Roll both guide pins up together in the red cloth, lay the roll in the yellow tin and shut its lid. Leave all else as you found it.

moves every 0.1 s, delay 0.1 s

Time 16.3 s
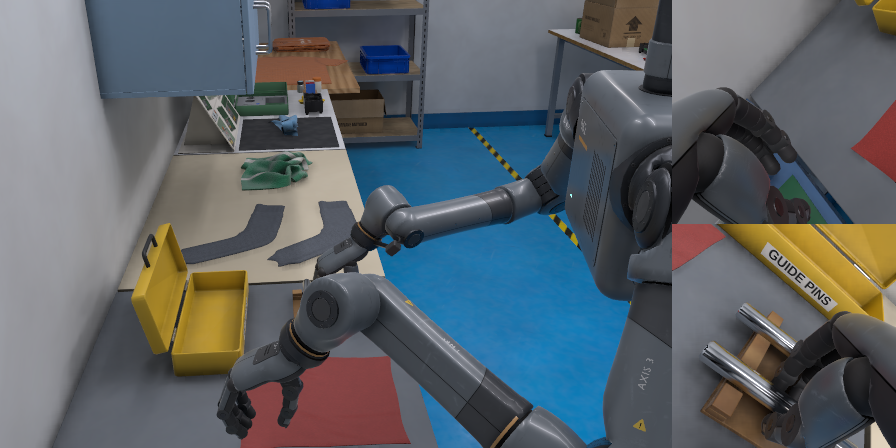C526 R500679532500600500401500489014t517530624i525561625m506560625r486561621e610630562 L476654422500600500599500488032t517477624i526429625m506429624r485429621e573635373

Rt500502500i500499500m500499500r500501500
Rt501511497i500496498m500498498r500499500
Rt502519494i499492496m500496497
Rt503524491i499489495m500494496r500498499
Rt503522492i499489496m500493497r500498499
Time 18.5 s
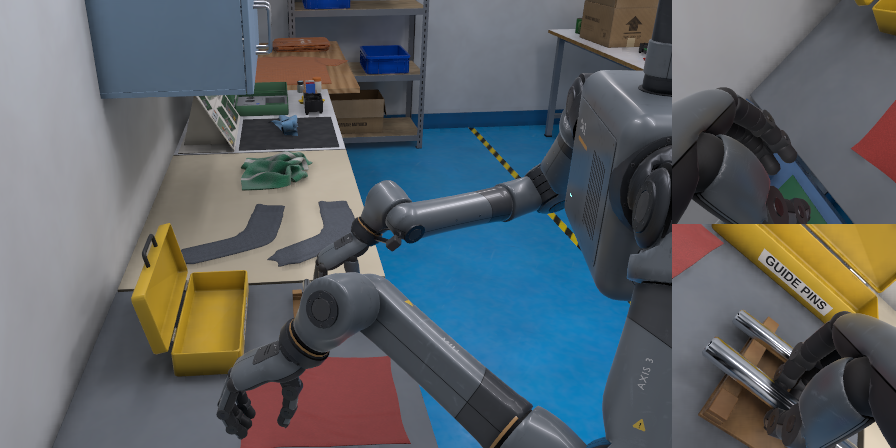C526 R500676532500600500401500489007t517534623i524558624m506558624r486560621e610629563 L476654422500600500599500488032t517477624i526429625m506429624r485429621e573635373

R498484469500499500500
R497490459
R496496452
R496499447
R496500447
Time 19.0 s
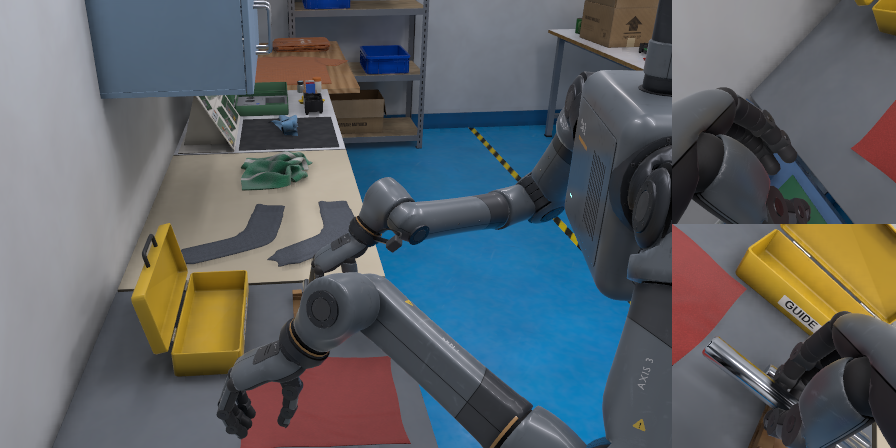C526 R499669514500600500401500489007t517534623i524558624m506558624r486560621e603633557 L476654422500600500599500488032t517477624i526429625m506429624r485429621e573635373

R497500447
R497500447
R496500446499499500500
R496500448
R497502452
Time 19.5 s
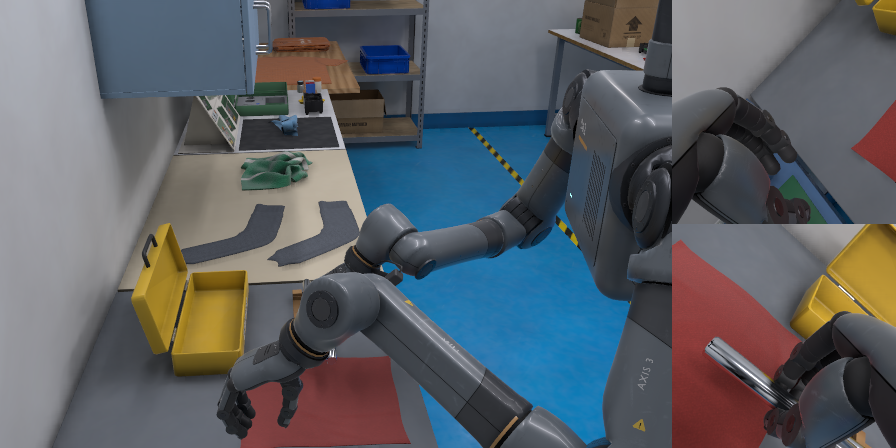C526 R497670485500600500401500488007t517534623i524558624m506558624r486560621e592639542 L476654422500600500599500488032t517477624i526429625m506429624r485429621e573635373

R498505459e485501477
R498508469
R499509480
R500509490
R500507496
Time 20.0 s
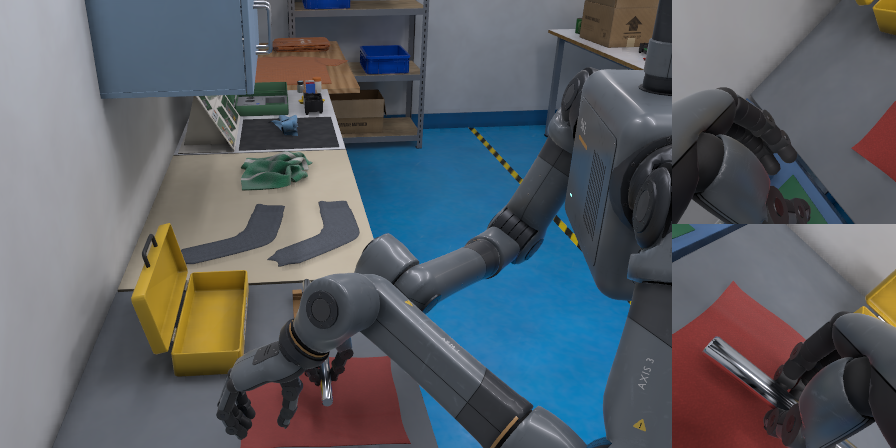C526 R495673466500600500401500488007t517534623i524558624m506558624r486560621e585641530 L476654421500600500599500488032t517477624i526429625m506429624r485429621e573635373

R500504500
hold
hold
hold
Rt502518493r500496499
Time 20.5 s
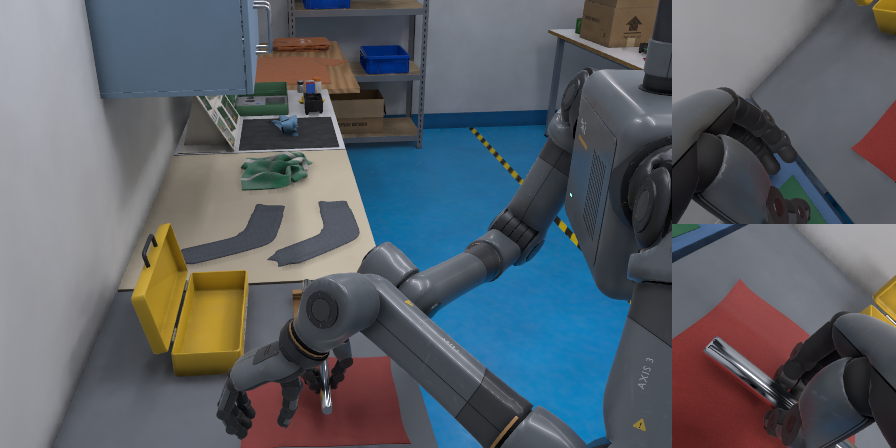C526 R495676465500600500401500488007t517534623i524557624m506558624r486560621e585641529 L476654421500600500599500488032t517477624i526429625m506429624r485429621e573635373

hold
hold
hold
hold
R498503500
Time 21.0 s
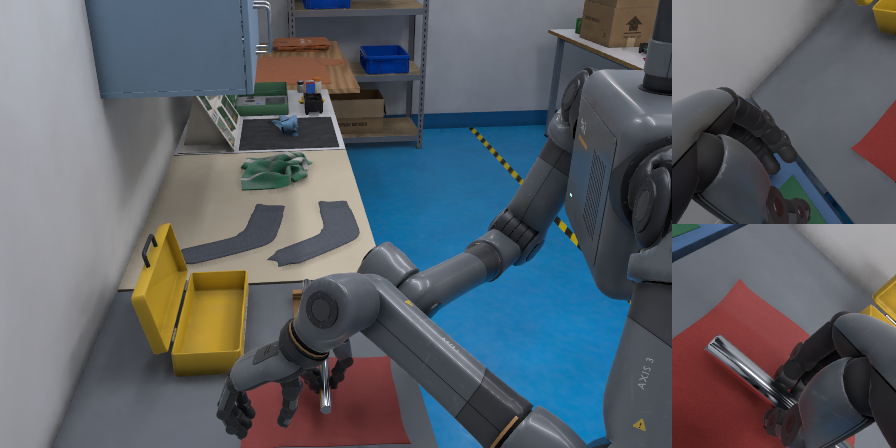C526 R495676465500600500401500488007t517534622i524557624m506558624r486559621e585641529 L476654422500600500599500488032t517477624i526429625m506429624r485429621e573635373

R496507500
R494510500t500518494
R494511499
R497510500
R499507500t501514496i499492497m500496498
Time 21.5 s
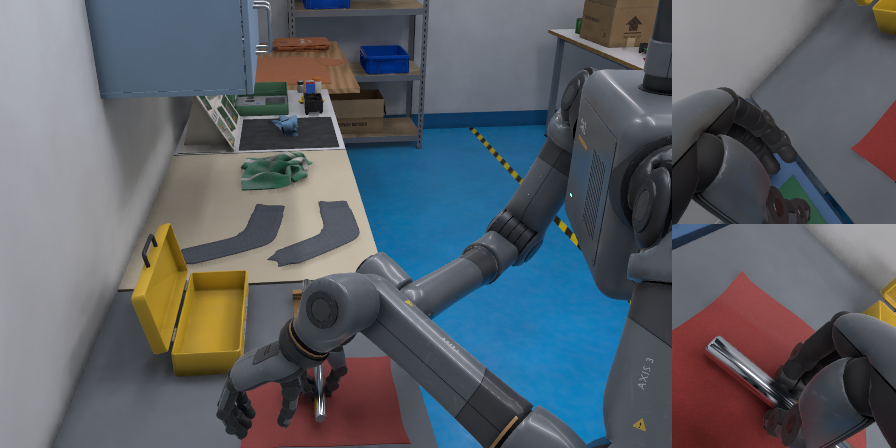C526 R493681465500600500401500488007t517534623i524557624m506558624r486559621e584641529 L476654421500600500599500488032t517477624i526429625m506429624r485429621e573635373

R500503500t500505499i500497499m500498500r500499500
Rt501500500i500501500m500501500r500501500
Rt500499499i500502500m500502500r500502500
Rt500499499i500503500m500503500r500502500
Rt500498499i500504500m500503500r500502500
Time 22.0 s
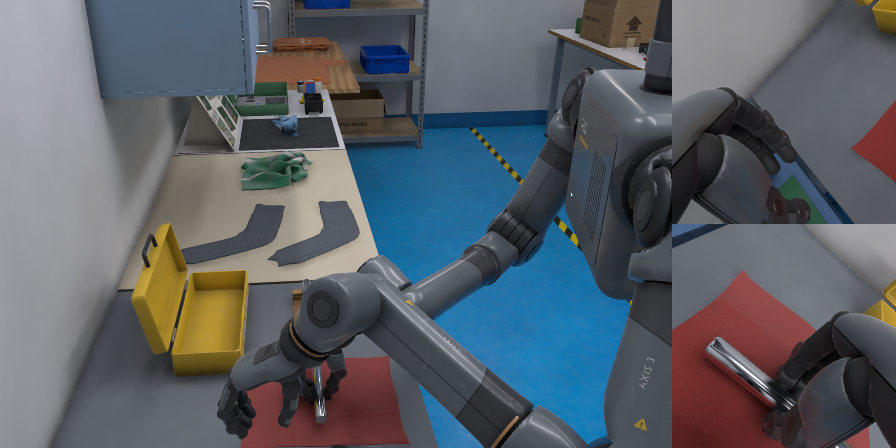C526 R492681465500600500401500488009t517532623i524557624m506558624r486560621e584641528 L476654422500600500599500488032t517477624i526429625m506429624r485429621e573635373

Rt500495500i501509501m500508500r499506500
Rt500493501i501511501m500510501
Rt500493502i501511502m500509502
Rt500494501i501509501m500506501
Rt500496501i501507501m500505501
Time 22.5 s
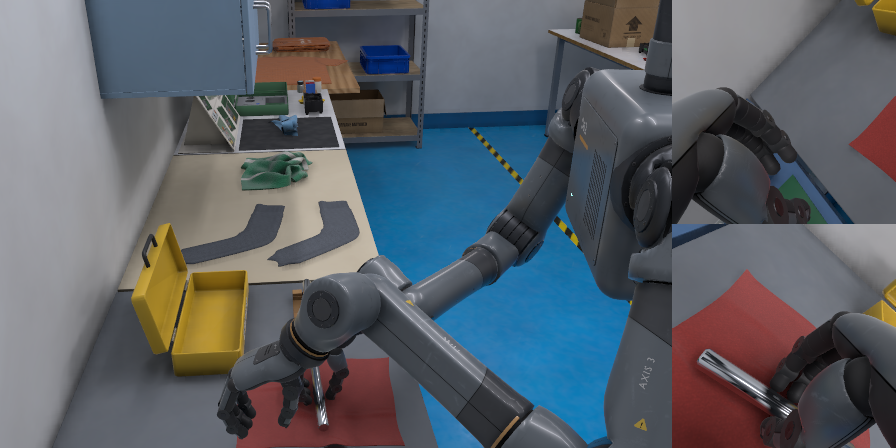C526 R493681465499600500401499488023t517527623i525566624m506567624r486567621e584641528 L476654421500600500599500488032t517477624i526429625m506429624r485429621e573635373

Rt500497501
Rt500503500i500501500m500501500r500496500
Rt501510498i500496499m500497499
Rt501517496i499491499m500495499
Rt502518495i499490498m500494499
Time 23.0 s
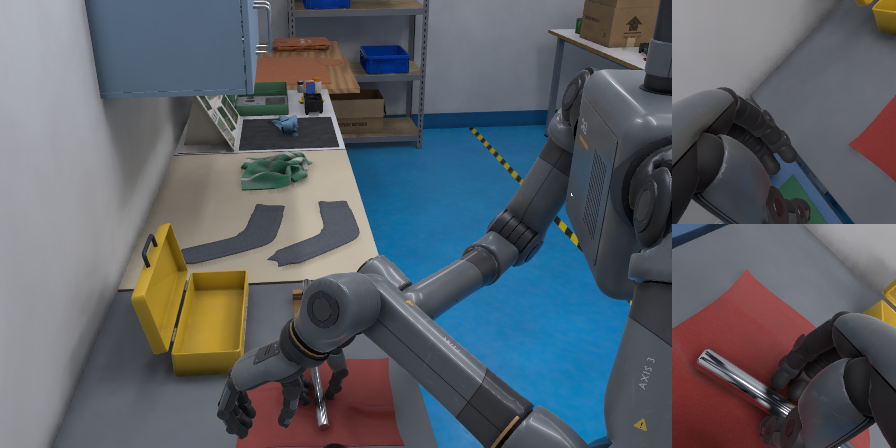C526 R493681465500600500401500488021t517530623i525567624m506568624r486564621e584641528 L476654421500600500599500488032t517477624i526429625m506429624r485429621e573635373

Rt501509497i500495499m500497499r500498499
R501498501t500505499i500497499m500499500
R501491502t500502500i500498500r500499500
R500483505500499500500t500500501i500499500
R499478511t500499501m500500501r500501500
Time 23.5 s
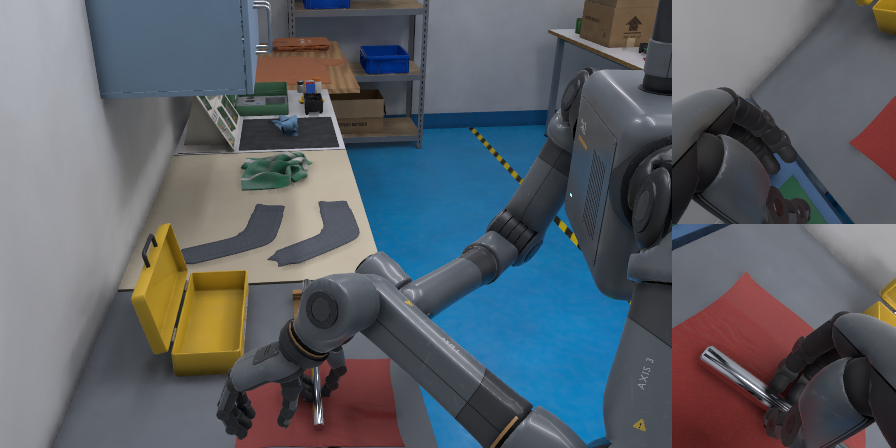C526 R493679465500600500401500488012t517535622i525564624m506565623r486563621e584641529 L476654421500600500599500488032t517477624i526429625m506429624r485429621e573635373

R498478521t500495501i500503501m500503501r500503500
R497481532t500490501i501506501m500505501r499507500
R496487542t500488501i501508501m500506501r499508500e505495526
R495491549500501500500m500505500e508493530
R495493552
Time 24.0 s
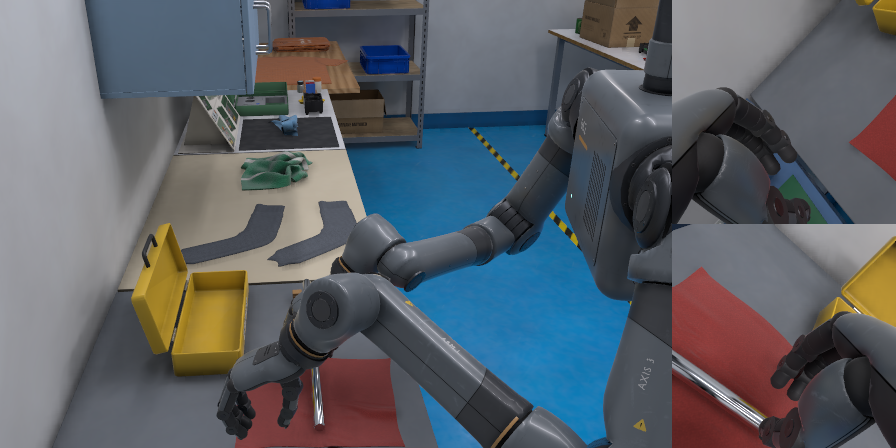C526 R491670478500600500401500487026t517526623i526569625m506569625r485569621e585639537 L476654421500600500599500488032t517477624i526429625m506429624r485429621e573635373

R496494553
R495493553
R495493552
R495494553
R495494551
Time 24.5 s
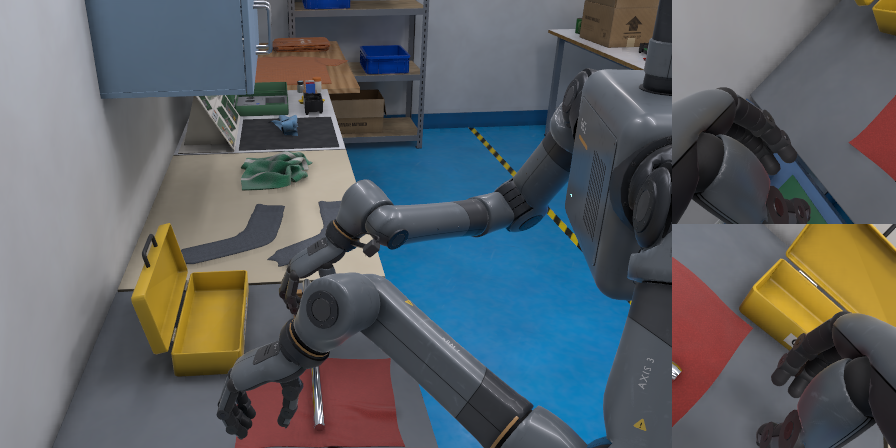C526 R488666507500600500401500488034t517522624i526572625m506572624r485572621e591634552 L476654421500600500599500488032t517477624i526429625m506429624r485429621e573635373

R496494546
R497495538501501500500
R497496527
R498498516
R499499508
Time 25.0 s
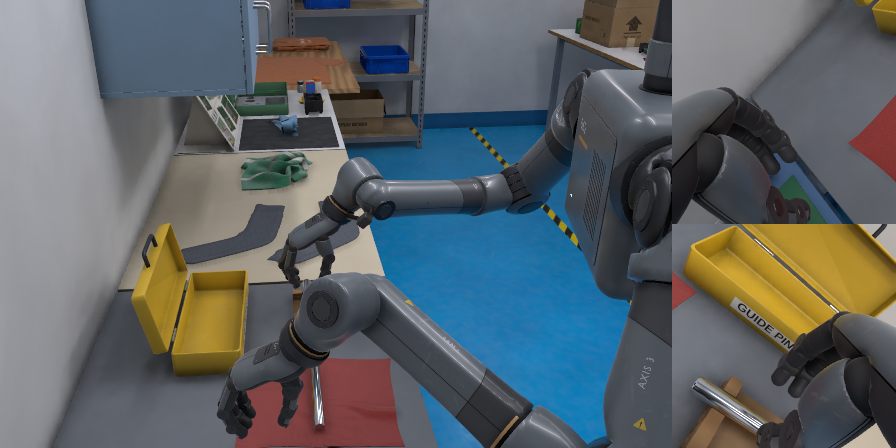C526 R486664530500600500401500489034t517522624i526572625m506572624r485572621e595629561 L476654422500600500599500488032t517477624i526429625m506429624r485429621e573635373

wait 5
R500500499
hold
hold
hold
R499504500
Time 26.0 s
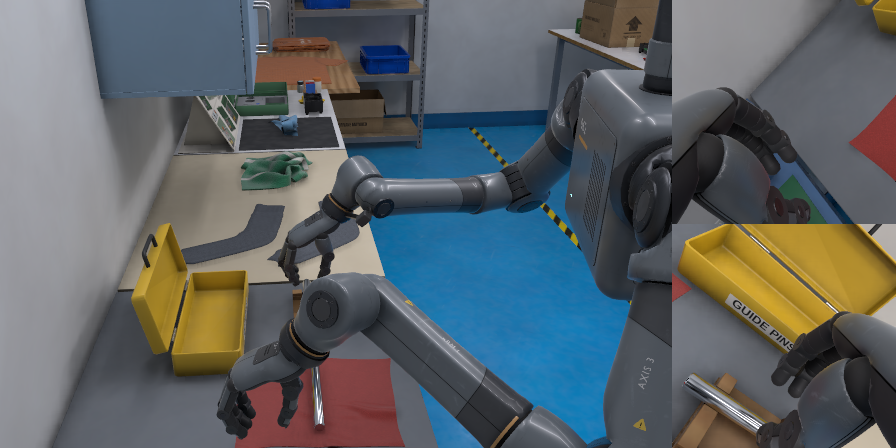C526 R486664531500600500401500489034t517522624i526572625m506572624r485572621e595629561 L476654421500600500599500488032t517477624i526429625m506429624r485429621e573635373

R499509500
R499515500
R498520501
R498523501500499500500
R498523501
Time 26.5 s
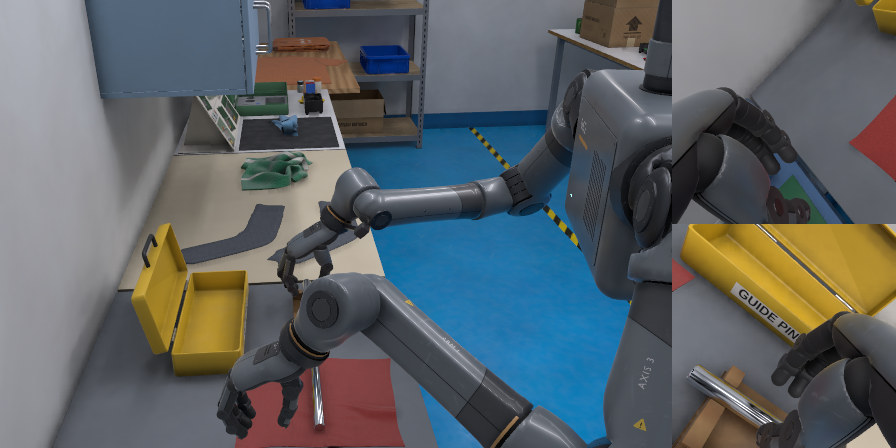C526 R485671531500600501401500488034t517522624i526572625m506572624r485572621e595630560 L476654421500600500599500488032t517477624i526429625m506429624r485429621e573635373

R499519500499500500500
R500514500
R501509500
R501506500
hold
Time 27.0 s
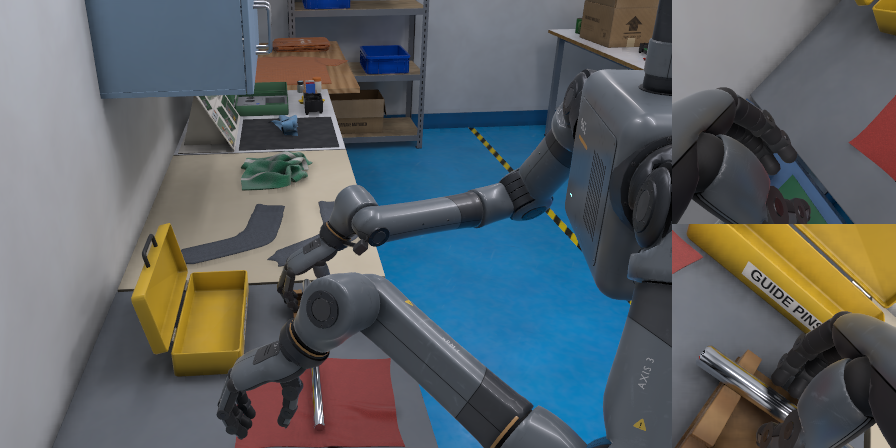C526 R485679531500600500401500488034t517522624i526572625m506572624r485572621e595631558 L476654421500600500599500488032t517477624i526429625m506429624r485429621e573635373

hold
R500500500t500504500i500497500m500498500r500498500
Rt500507500i499495500m500495500r500495500
Ri499494500
Rt500505500i499494500m500495500r500495500
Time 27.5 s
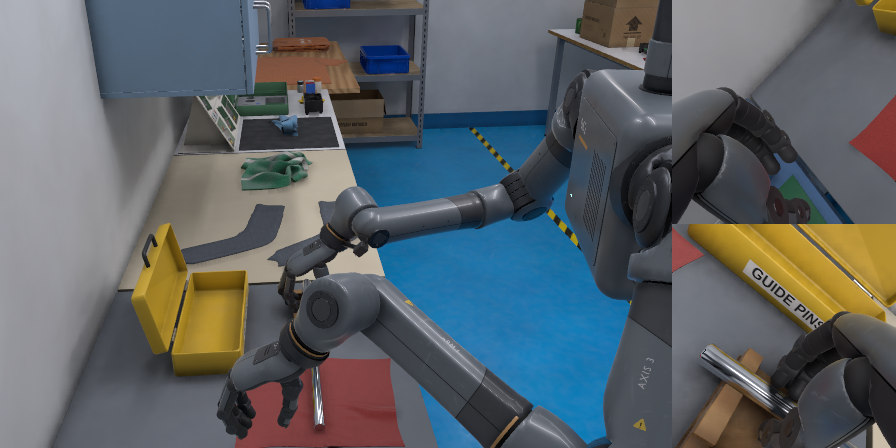C526 R485679531500600500401500488026t517526624i525569625m506569624r485569621e596631558 L476654421500600500599500488032t517477624i526429625m506429624r485429621e573635373

Rt500504500i499494500m500495500r500495500
Rt500504500i499494500m500495500r500495500
Rt500499500i499494500m500495500r500495500
Ri499494500m500495500r500495500
Ri499494500m500495500r500495500
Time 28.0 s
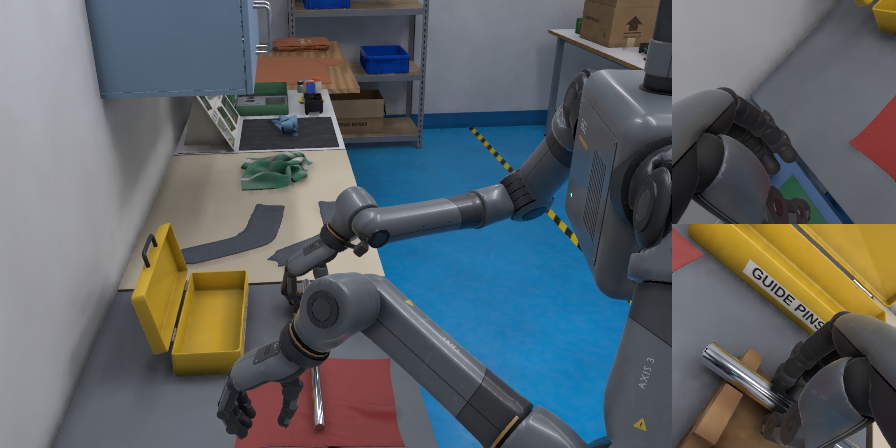C526 R485679531500600500401500488015t517530624i525560625m506562624r486562621e596631558 L476654422500600500599500488032t517477624i526429625m506429624r485429621e573635373

Ri500498499m500495500r500495500
Rm500495500r500495500
Rm500495500r500499500
Rt500507498i500496499m500499499r500498499
Rt501516496i499491498m500498498r500497499
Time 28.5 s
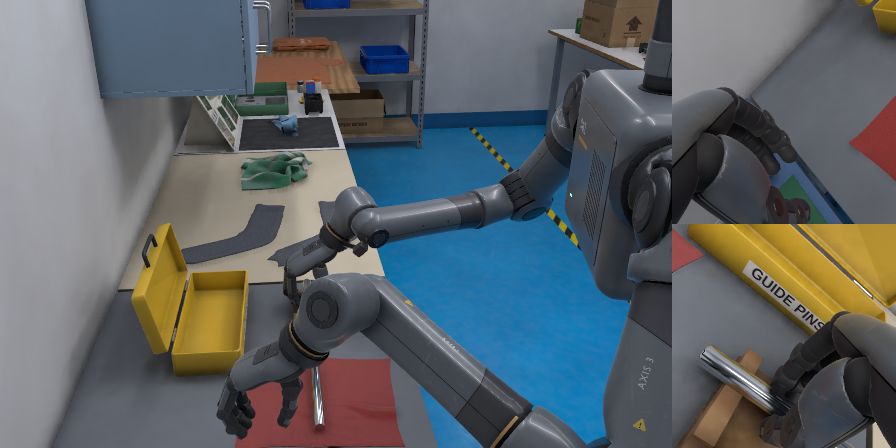C526 R484679531500600500401500488013t517527624i524558624m506556625r487557621e595631558 L476654421500600500599500488032t517477624i526429625m506429624r485429621e573635373

Rt502524492i499486495m500495496r500496499
Rt502524492i499486495m500494497r500496498
Ri499486494m500493497r500495498
hold
hold
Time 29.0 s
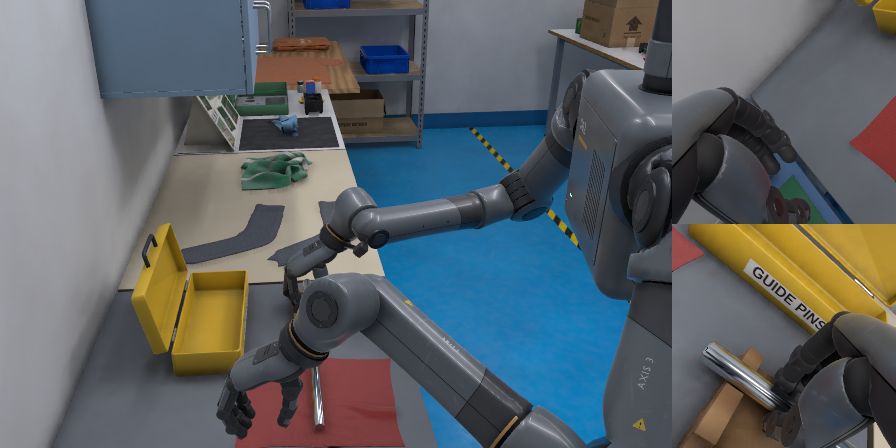C526 R485680531500600500401500488007t517532623i524555625m506556624r487557621e596632558 L476654422500600500599500488032t517477624i526429625m506429624r485429621e573635373

hold
hold
R500498500
R500497500
hold
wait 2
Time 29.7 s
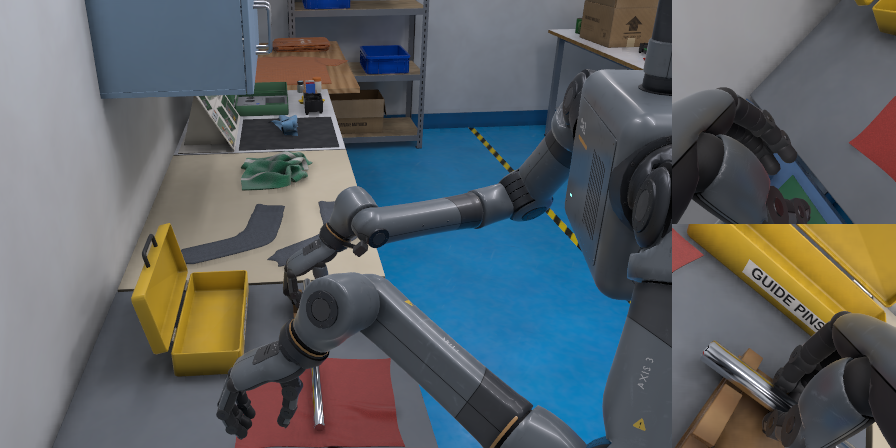C526 R484679531500600500401500488007t517532623i524555625m506556624r487557621e595631558 L476654422500600500599500488032t517477624i526429625m506429624r485429621e573635373

R501494500
R501489500
R500484496
R500480491
R500480480
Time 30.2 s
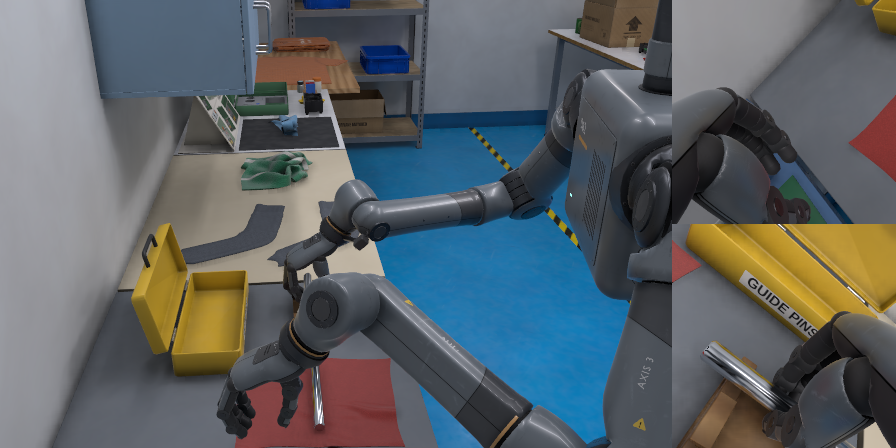C526 R485675530500600500401500488007t517532623i524555625m506555624r487556621e595631558 L476654422500600500599500488032t517477624i526429625m506429624r485429621e573635373

R499484469
R499490458
R499496451
R499499448
R499499447
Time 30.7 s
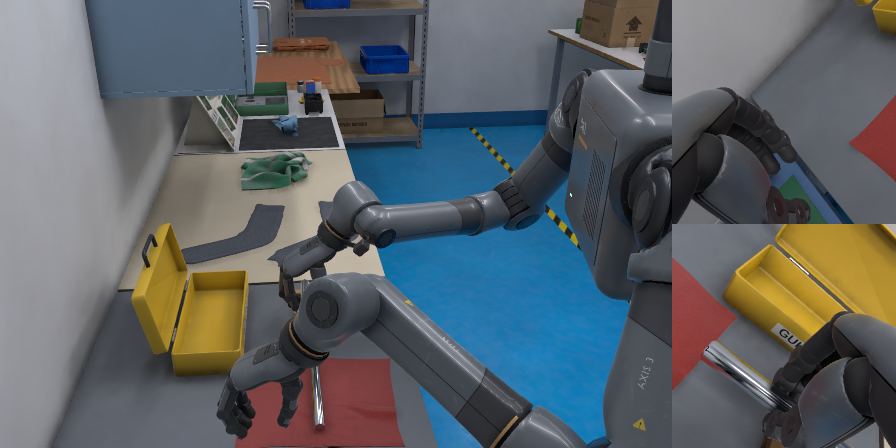C526 R484669510500600500401500488007t517532623i524555625m506555624r487556621e590634552 L476654422500600500599500488032t517477624i526429625m506429624r485429621e573635373

R500500447501499500500e483506477
R500500447e482504476
R500500447
R500500447
R500502452
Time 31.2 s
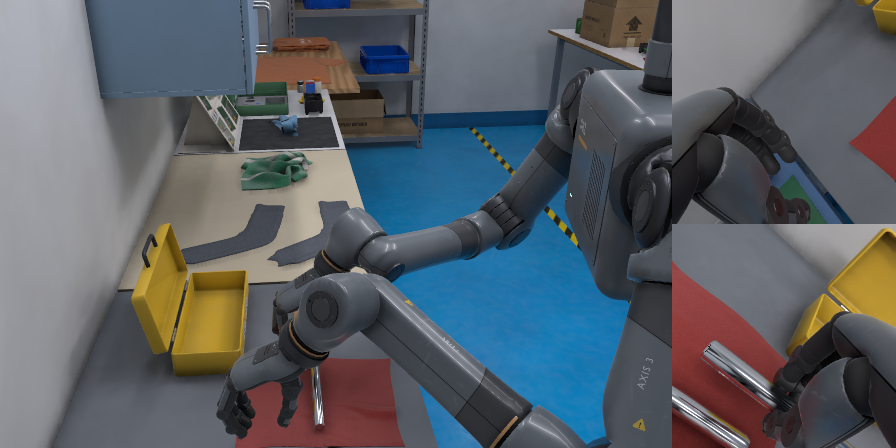C526 R484669484500600501401500487007t517532623i524555625m506555624r487556621e582637538 L476654422500600500599500488032t517477624i526429625m506429624r485429621e573635373

R499504458
R500508469e488497487
R500509480t503522492i499486494e488494499
R500509491e493496502
R500507497e498499501
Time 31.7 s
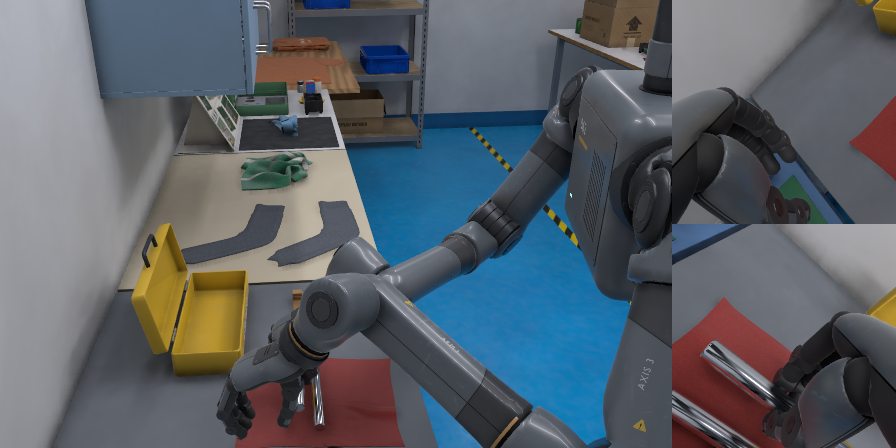C526 R484674464500600501401500487007t517532623i524555625m506555624r487556621e575636529 L476654421500600500599500488032t517477624i526429625m506429624r485429621e573635373

hold
R500500500
hold
hold
R499502501
R498506501500501500500
